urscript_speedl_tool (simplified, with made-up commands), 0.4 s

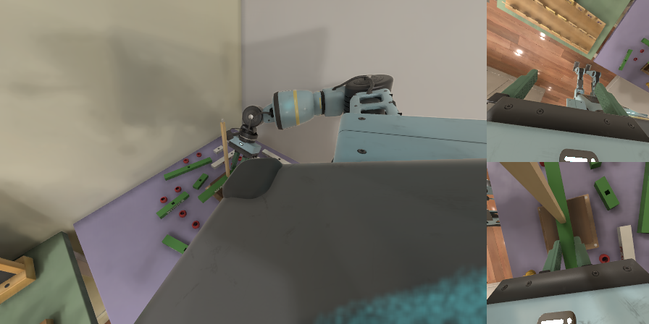R -26 465 431, -31 89 -33, -74 0 67, 24. L -386 2 -270, 0 100 0, 46 0 89, 110. Base. Head -63 45. Camera 550, 0 71 71, 100 0 0

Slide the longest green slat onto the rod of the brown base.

right: speedl(in_tool([-0.027, -0.001, 0.054, 0.00, -0.03, 0.00]), a=5)
right: rq_move(226)
left: speedl(in_tool([0.000, 0.000, 0.000, 0.00, 0.00, 0.00]), a=5)
left: rq_move(0)
set_base([0.000, 0.000, 0.000])
set_head([0.00, 0.00])
